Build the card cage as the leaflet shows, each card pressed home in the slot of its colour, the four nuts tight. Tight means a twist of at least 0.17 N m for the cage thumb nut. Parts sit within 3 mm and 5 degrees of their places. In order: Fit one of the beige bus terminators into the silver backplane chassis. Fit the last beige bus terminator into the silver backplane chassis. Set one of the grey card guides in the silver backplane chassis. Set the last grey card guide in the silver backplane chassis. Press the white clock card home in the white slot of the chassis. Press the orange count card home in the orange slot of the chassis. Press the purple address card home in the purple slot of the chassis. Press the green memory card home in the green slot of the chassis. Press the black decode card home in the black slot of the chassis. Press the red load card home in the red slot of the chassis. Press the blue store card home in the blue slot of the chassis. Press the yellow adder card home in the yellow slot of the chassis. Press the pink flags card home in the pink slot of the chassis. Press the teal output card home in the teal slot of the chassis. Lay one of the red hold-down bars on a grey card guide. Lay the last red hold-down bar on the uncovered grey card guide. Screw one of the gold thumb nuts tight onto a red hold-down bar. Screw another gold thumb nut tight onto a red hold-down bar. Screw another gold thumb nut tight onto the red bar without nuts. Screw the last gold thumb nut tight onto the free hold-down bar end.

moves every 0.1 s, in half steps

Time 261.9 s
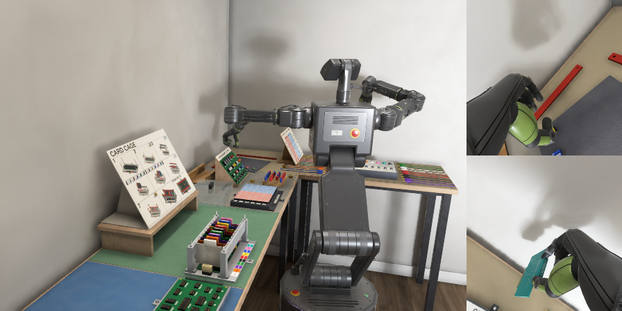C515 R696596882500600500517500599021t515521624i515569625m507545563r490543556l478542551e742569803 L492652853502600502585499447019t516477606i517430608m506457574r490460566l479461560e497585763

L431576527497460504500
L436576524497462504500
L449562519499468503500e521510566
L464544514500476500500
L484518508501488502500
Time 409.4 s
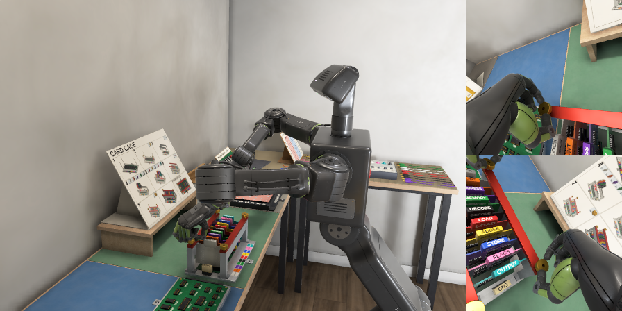C515 R485646600500600499405500467011t518528608i518563608m506545562r490543556l478542551e544574672 L471649537500600500594500533010t518471606i518436608m506457572r490460564l479461558e494577472

Lt501488495i502513494m500500497r500500497l501499497
Lm500500497r500500497
Lm500500497l500500498
Lm500500497r500500497l500500498
hold
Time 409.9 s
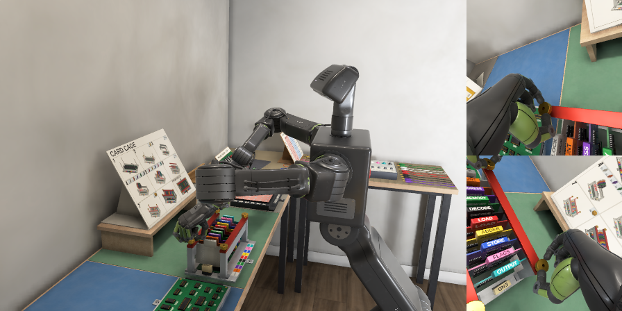C515 R485646600500600499405500467011t518528608i518563608m506545562r490543556l478542551e544574672 L471649537500600500594499533009t518471606i518436608m506457567r490460559l479461554e494577472

Lt501489495m500500497r500499497l500499498
hold
hold
R502500499502522499500 L502500499499522503500m500499498r499499499l500499499
R502500499502548499500 L500500500499548503500
R503502501502568499500 L500500500500568500500e534494440
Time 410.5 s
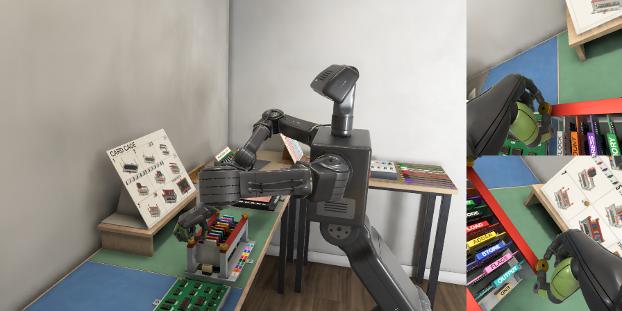C515 R485646600500600500400500490011t517528608i518563608m506545562r490543556l478542551e542575670 L471649537500600500600500510010t518471606i517436608m506456563r490458557l478459552e496577468

R503502501500582500500 L500500500500582500500m500499499r500499499l500499499
R503502501500588500500 L500500500498588501500
R503502501502584499500 L500500500498584501500e543492444
R501500502502554499500 L501498502501552502500
R501500502 L503498501501518502500
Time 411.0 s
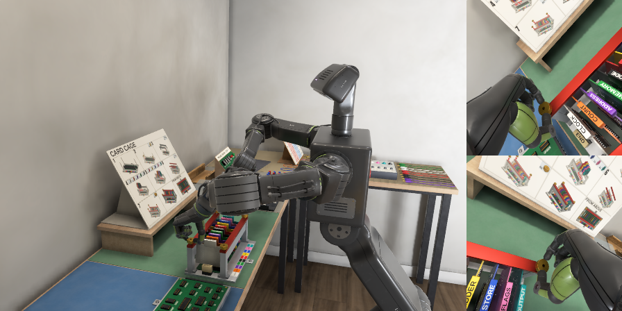C515 R486646600500600500413500550011t517528608i518563608m506545562r490543556l478542551e531578658 L470649537500600500586500450010t518471606i517436608m506455562r490458556l478458551e506575453

R501500502500504500500
hold
R503498501500500500500
hold
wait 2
R501500502500498500500t501511494i502489495 L503498501500498500500t500491496i502512494
